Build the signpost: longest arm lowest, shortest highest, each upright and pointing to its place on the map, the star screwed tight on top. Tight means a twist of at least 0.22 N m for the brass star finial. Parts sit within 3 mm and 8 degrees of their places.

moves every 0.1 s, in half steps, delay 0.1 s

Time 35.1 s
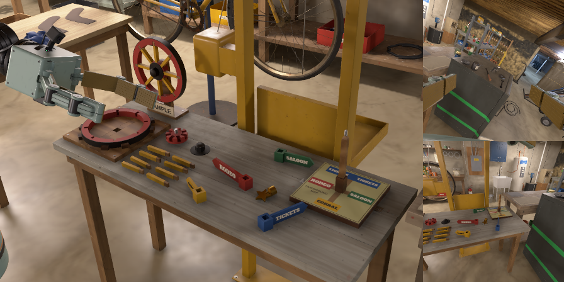C531 R459606459587522456464466413176e326489526

hold
R502506509
R508518522502496502500
R518534542503494505500
R525546560505494507500
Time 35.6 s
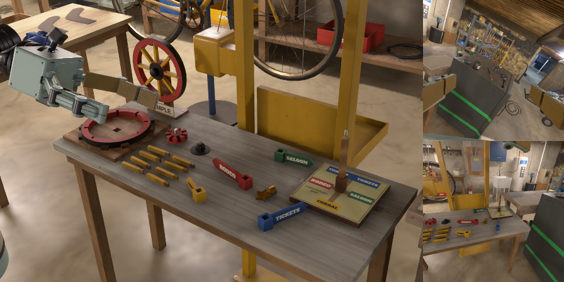C531 R460608462587523457466467412176e327489526

R530556575506496509500
R531560582508498510487
R530562584510500510500
R531564582510502510481
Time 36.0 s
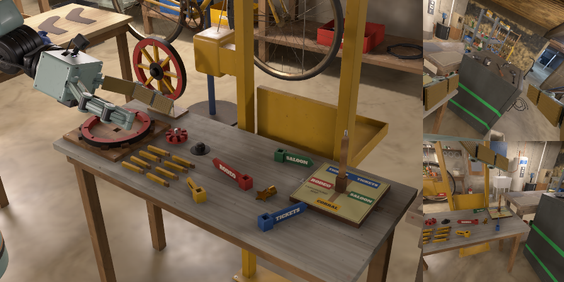C531 R466620478586530459469469410163e336491528

R531562582512504511500
R531564582510504512480
R531564582510506512500
R531564582510506512481
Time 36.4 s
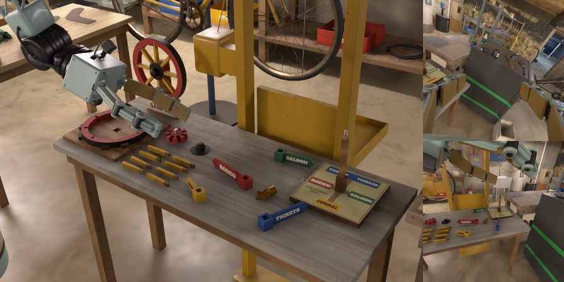C531 R473636498581540457466473410134e353495537

R531562582510506512500
R529562581510508510482
R531562582510508510500
R531564582510510510481
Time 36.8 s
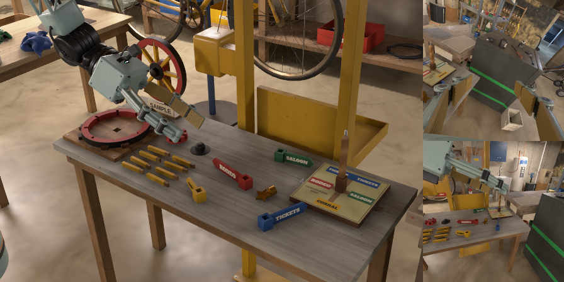C531 R478648513575548455461476411107e363499545

R531564582510510510500
R531564582510510510481
R531564580513512509500
R531562580513514507482
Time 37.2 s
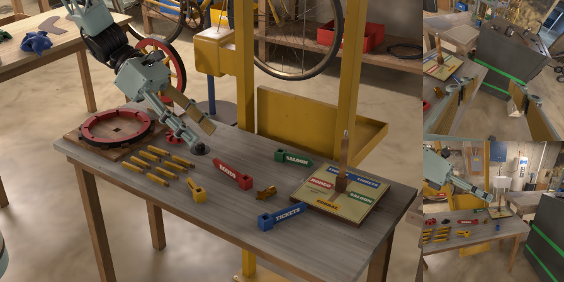C531 R485661531567556451455479413079e376507558

R531564580513516507500
R529564579515516507486
R531566580517516507500
R531566578517516506500
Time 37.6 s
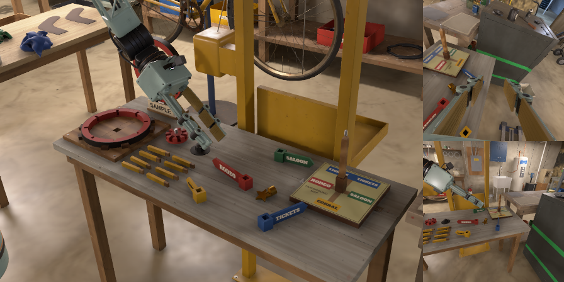C531 R491676548557564448444484419056e388517571

R531566578518518504500
R530566575520518504500
R532568574522520504500
R534570574524520505500
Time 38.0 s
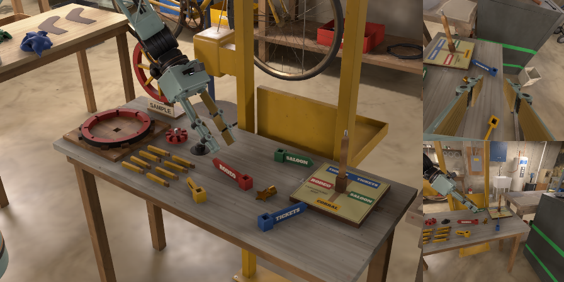C531 R499692567545573448431492428056e402531585

R534572572522518504500
R533572568520516502500
R534574562518512502500
R534574552514506503500
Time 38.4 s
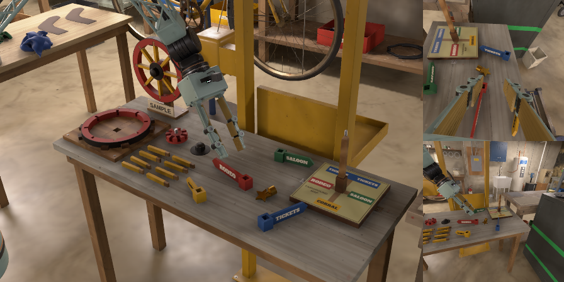C531 R506708582535581453421499439056e412545592

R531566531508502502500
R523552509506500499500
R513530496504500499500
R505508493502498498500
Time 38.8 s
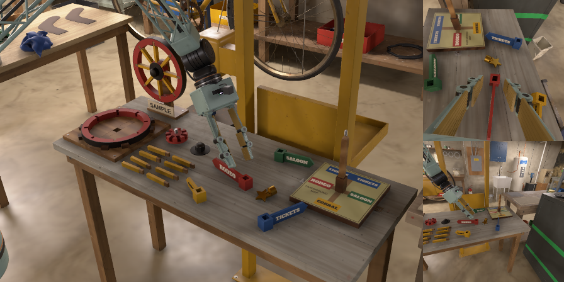C531 R511719586533583454419499441056e418554595

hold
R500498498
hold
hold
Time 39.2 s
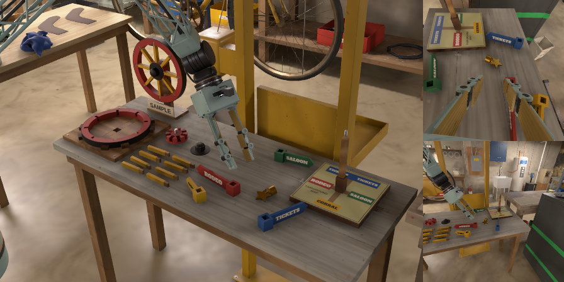C531 R511720586534583455420500440056e419554595

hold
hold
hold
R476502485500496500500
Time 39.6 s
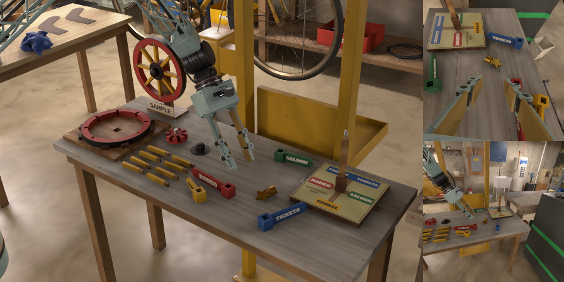C531 R511719586534583455420500440056e419554594

R453506470500490500500
R439506459500484500500
R439508459500484500500
R446508465500488502500
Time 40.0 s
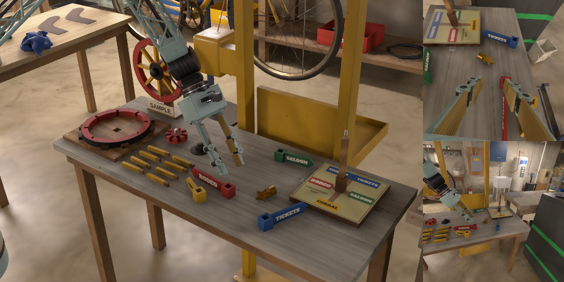C531 R502721579538583458426501433056e416549592

R460506474500494502500
R480504486
hold
hold
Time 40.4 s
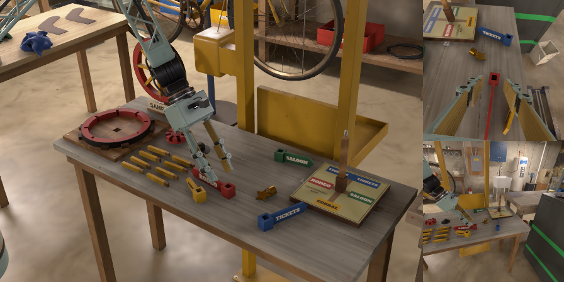C531 R495721575540582461429501430056e414545589

R502502500500500502500
hold
R500500500
R500502500
R508516491500502502500
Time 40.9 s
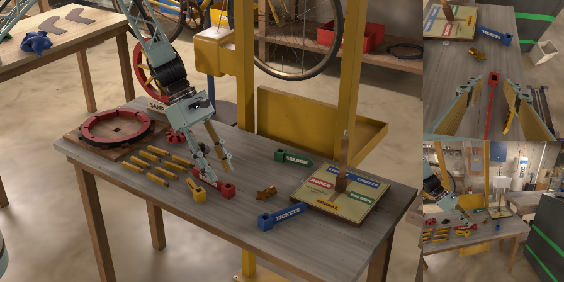C531 R495722575540583460429500430056e414545588

R516532483500504502500
R523544478
R521544478
R518536481
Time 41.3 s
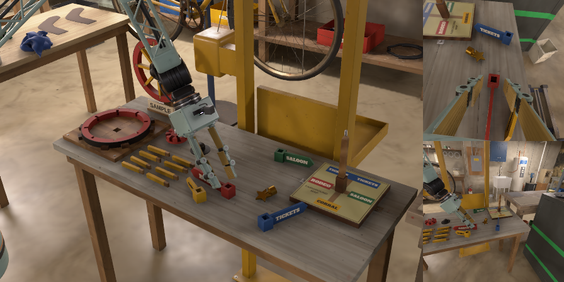C531 R497728572538583459427499431056e419550588

R511524488
R505510495
hold
hold
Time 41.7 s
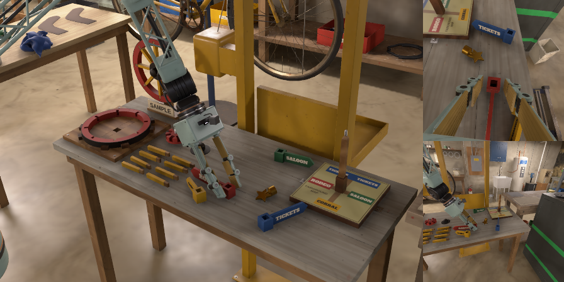C531 R500733569538583459428499431056e423555586

R500500500500500500464
hold
hold
hold
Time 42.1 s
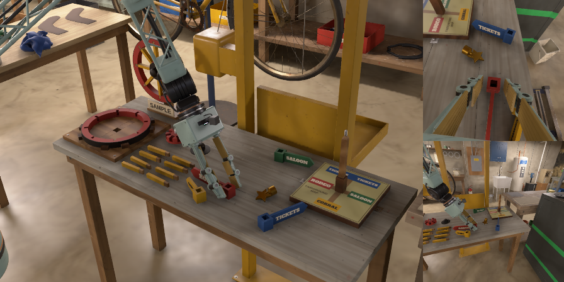C531 R500733569538583459428499431047e423555586

hold
hold
hold
hold
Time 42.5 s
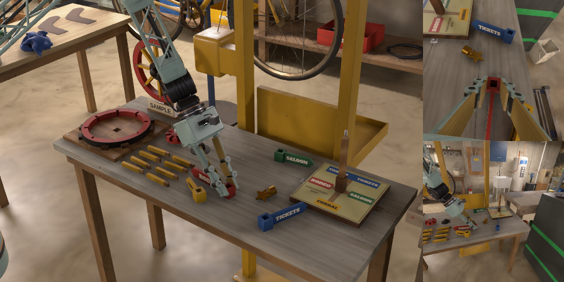C531 R500733569538583459428499431031e423555586

R500482500500500498500
R504462501
R516436499501500496500
R535422497499500496500
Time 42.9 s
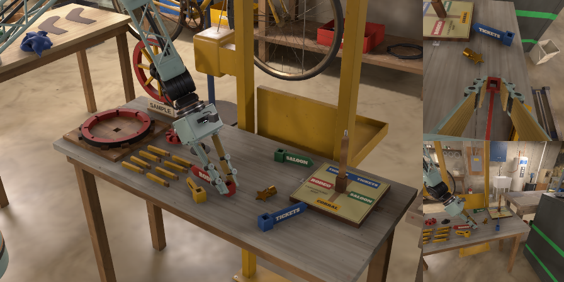C531 R501728569540583460428501431031e419550585

R554418495495498497500
R568422495492498498500
R579428493492498498500
R581428494492498498500
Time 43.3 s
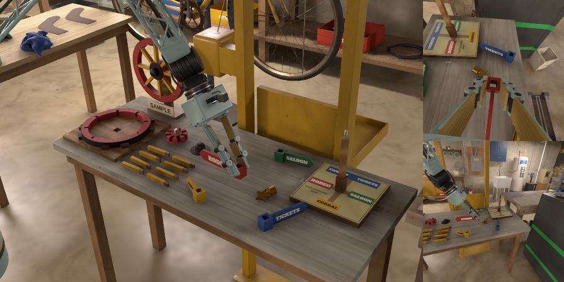C531 R513711568540581458428499430031e416544581

R583432494492496498500
R585436495
R587440491496496497500
R589440491498496500500
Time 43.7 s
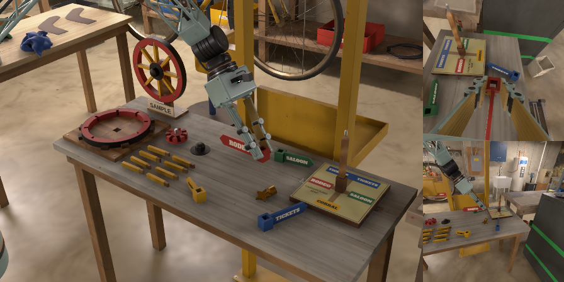C531 R529698567540580455429496429031e417545579

R591442492498494500500
R591446494500494500500
R593448492502494498500
R596450491504492499500
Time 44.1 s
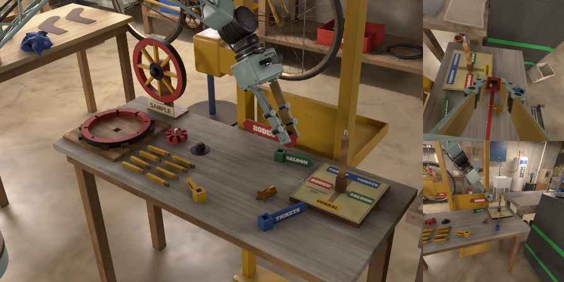C531 R548686566538581456431493428031e422550576

R596452491504490499500
R598458491505490497500
R598466491505492493500
R593474492506494491500
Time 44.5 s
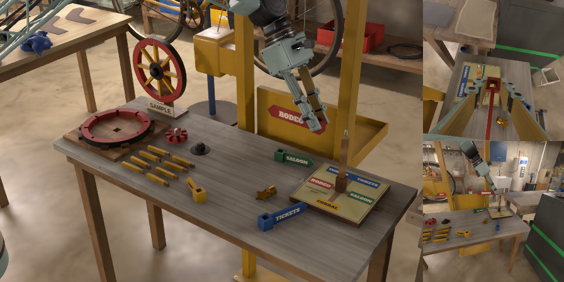C531 R568675564538584461435494424031e430559572

R575486493504496489500
R552496494500496488500
R527500497
R508502502
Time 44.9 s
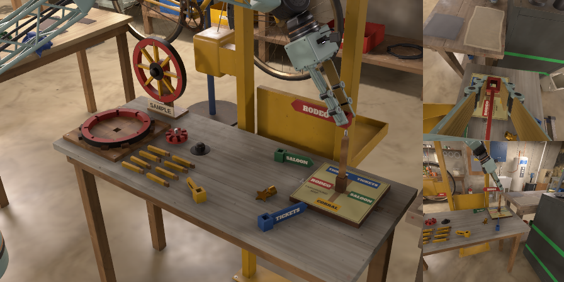C531 R584672562542584465437499422031e437569569

R500502502500500498500
hold
hold
R500514500
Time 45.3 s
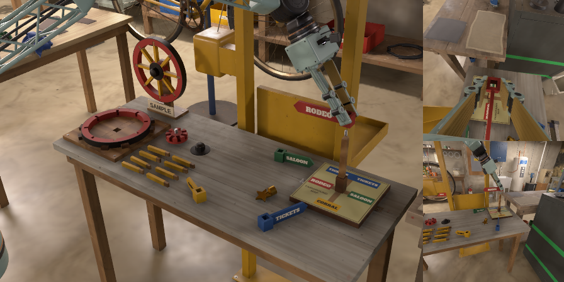C531 R585672563544583465438500422031e437569569

R500530502500502502500
R500542502500502502500
R500544502
R500544500
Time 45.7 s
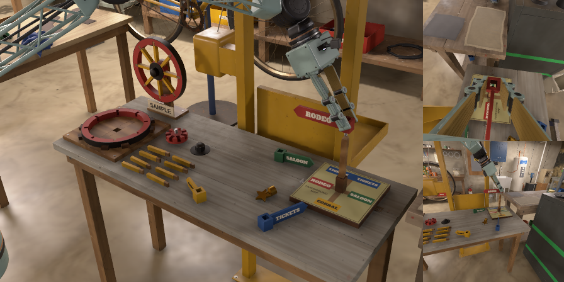C531 R585677563543583465437500423031e438572569

R500550500
R500558500
R500566500
R500574500
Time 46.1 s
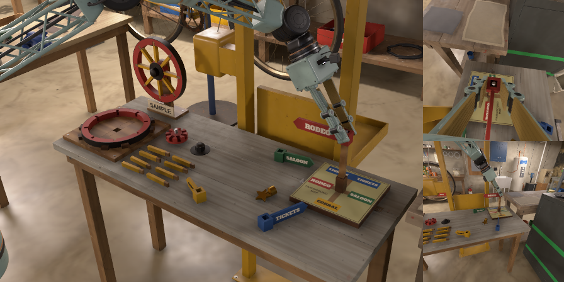C531 R585690563543583465437500423031e441578570

R500578500
R500576500
R500572502
R500560500
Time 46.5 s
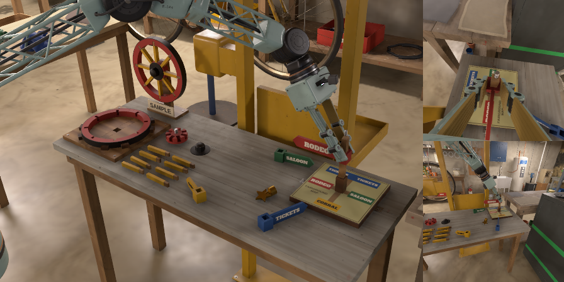C531 R585706563542583465437499423031e445586571

R500544500
R500530500
R500522500
R500508500
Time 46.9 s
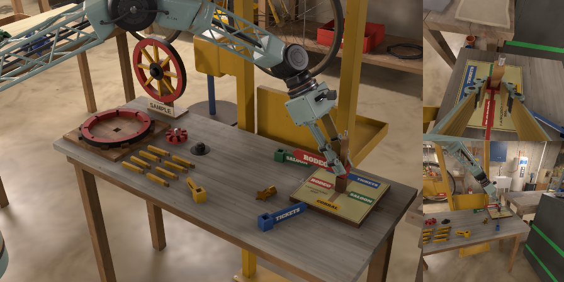C531 R585715563543583465437499423031e446590571

hold
R500502500502500502500
hold
hold
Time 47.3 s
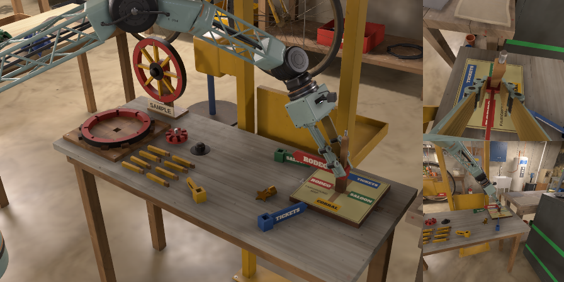C531 R585716563542584465437500423031e447590571

R500502500500500500525
R500502500500500500500
hold
hold
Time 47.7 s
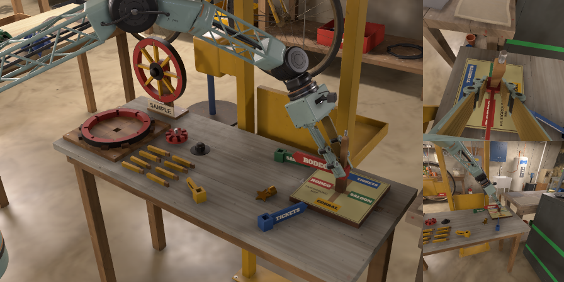C531 R585716563542584465437500422040e447590571

hold
R500500500
R498498502
R488490510
R476478520
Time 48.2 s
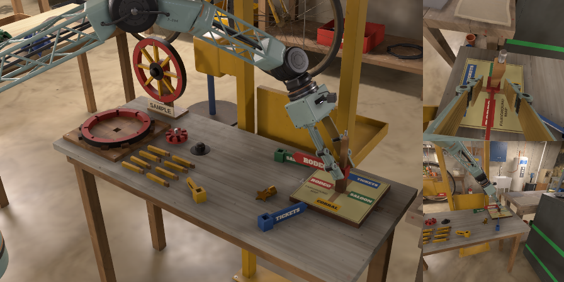C531 R585716563542584465437500422056e447590571

R459458531498496502500
R444450534497492504500
R435446518497484505500
R432450494495472507500
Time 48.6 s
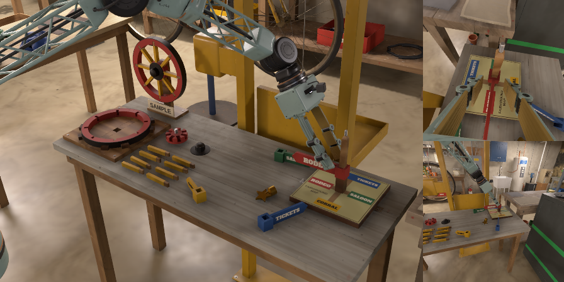C531 R575707570544583466441499419056e438573574

R430462461493462507500
R429472437493456507500
R433488419495456507500
R436498414496456507500
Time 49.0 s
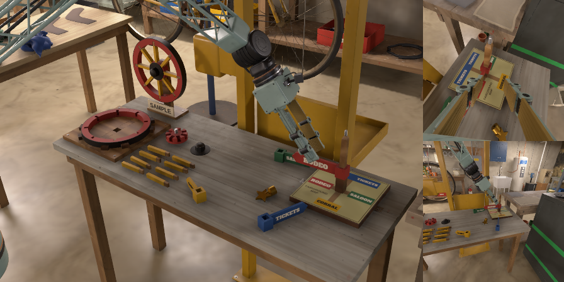C531 R562700563551582473463493407056e429556567

R436506412497458505500
R436510414499460506500
R441516429501466504500
R449518441501472504500
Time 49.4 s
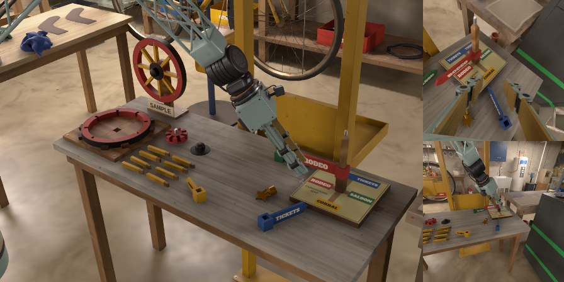C531 R548700543555583490497489401056e421542546

R449520451501476504500
R455520462504480503500
R462520474504486501500
R469520482502488500500
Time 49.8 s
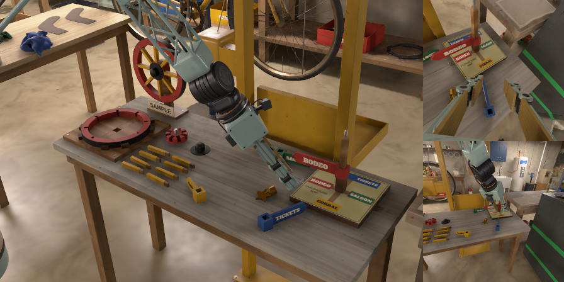C531 R540702534555583499513491401056e419540537

R471516484500488500500
R473512484500490500500
R473516484502490500500
R473514482502488500500
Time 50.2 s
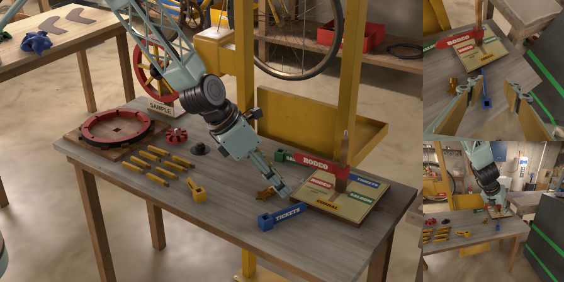C531 R534705531555583505521492403056e418539531

R456524475506478501500
R431540468510470500500
R428550471512470500500
R441556488509476504500
